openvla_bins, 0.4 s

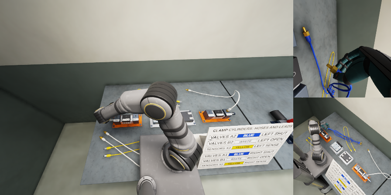R -130 50 658, 62 24 75, -30 -81 51, 8, tips 12 27 104, 20 48 105, 4 48 105. Base. Camera 1543, 0 -59 -81

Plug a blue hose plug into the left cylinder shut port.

151 154 120 144 191 82 0 128 128 128 128 128 128 128 128 128 128 128 128
